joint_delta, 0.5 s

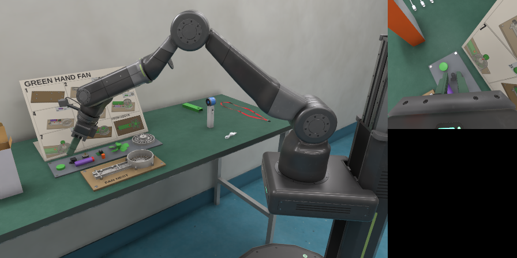R joints -3 62 52 14 37 155, 831 10 859, 49 17 -86, 32 -95 0, 20. Torso joints 429. Base. Camera 312 841 1335, 11 -91 -41, -99 -12 0

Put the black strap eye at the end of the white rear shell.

R500511501502487498500 B500500500
